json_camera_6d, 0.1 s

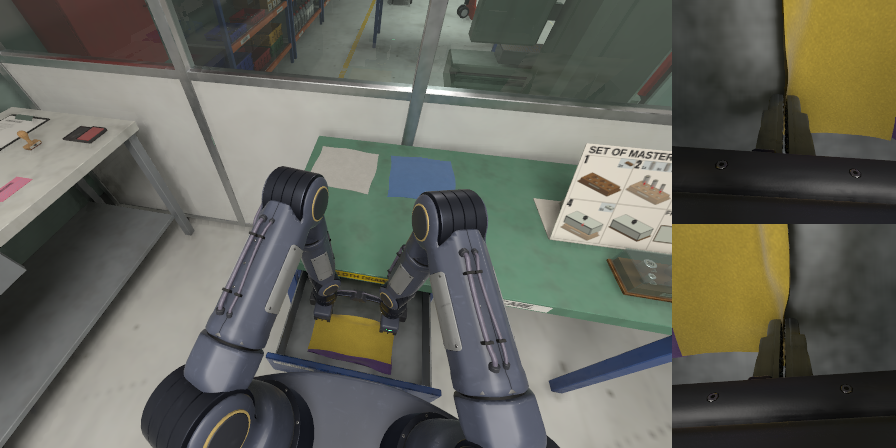R 154 311 873, 1 64 77, 20 -75 63, 2. L -29 283 896, 1 64 77, -20 75 -63, 2. Base. Head 10 50. Camera 1586, 0 -64 -77
{"right": {"position": [0.154, 0.311, 0.873], "rotation": [-0.980, -0.147, 0.131, 0.197, -0.753, 0.627], "gripper": 0.002}, "left": {"position": [-0.029, 0.283, 0.896], "rotation": [0.981, 0.147, -0.129, -0.195, 0.754, -0.628], "gripper": 0.002}, "base": [0.000, 0.000, 0.000], "head": [0.174, 0.873]}

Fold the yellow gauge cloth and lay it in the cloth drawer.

{"right": {"position": [0.155, 0.312, 0.875], "rotation": [-0.980, -0.152, 0.124, 0.197, -0.752, 0.629], "gripper": 0.000}, "left": {"position": [-0.029, 0.285, 0.897], "rotation": [0.981, 0.152, -0.123, -0.195, 0.752, -0.630], "gripper": 0.000}, "base": [0.000, 0.000, 0.000], "head": [0.174, 0.873]}
